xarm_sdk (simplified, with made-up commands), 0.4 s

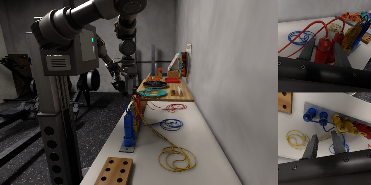R 376 -157 277, 0 0 -100, -42 91 0, 33. L 393 116 159, 62 -76 -19, -77 -64 -1, 46. Base. Camera 473 -924 474, -6 96 -26, 100 5 -2
right.set_servo_cartesian([376.0, -157.3, 277.0, 179.9, -0.1, -155.3])
right.set_gripper_position(254)
left.set_servo_cartesian([393.0, 116.1, 159.5, -176.6, -78.8, -53.9])
left.set_gripper_position(353)
base.move(0.0, 0.0, 0.0)

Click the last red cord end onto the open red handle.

right.set_servo_cartesian([375.7, -157.2, 276.8, 179.9, -0.1, -155.3])
left.set_servo_cartesian([358.0, 157.0, 198.9, -176.4, -78.8, -54.1])
left.set_gripper_position(616)
